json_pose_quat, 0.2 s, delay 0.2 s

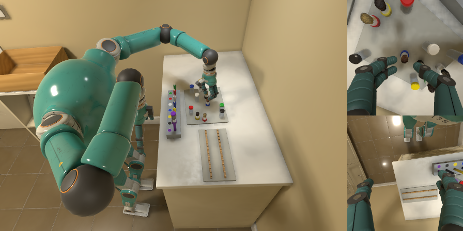R 278 -142 1079, 0 0 -100, 0 100 0, 126, tips 0 -75 146, 12 74 147, -12 74 147. L 516 267 886, 1 0 -100, -61 79 0, 32, tips 0 25 145, 12 -24 146, -12 -24 146. Base. Camera 468 -575 1670, -12 65 -75, 99 10 -7
{"right": {"position": [0.278, -0.142, 1.079], "rotation": [0.001, 0.000, -1.000, 0.001], "gripper": 0.126, "thumb": [0.000, -0.075, 0.146], "index": [0.012, 0.074, 0.147], "middle": [-0.012, 0.074, 0.147]}, "left": {"position": [0.516, 0.267, 0.886], "rotation": [0.005, -0.323, 0.946, -0.001], "gripper": 0.032, "thumb": [0.000, 0.025, 0.145], "index": [0.012, -0.024, 0.146], "middle": [-0.012, -0.024, 0.146]}, "base": [0.000, 0.000, 0.000]}

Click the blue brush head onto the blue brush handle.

{"left": {"position": [0.515, 0.266, 0.851], "rotation": [0.001, -0.319, 0.948, -0.001]}}
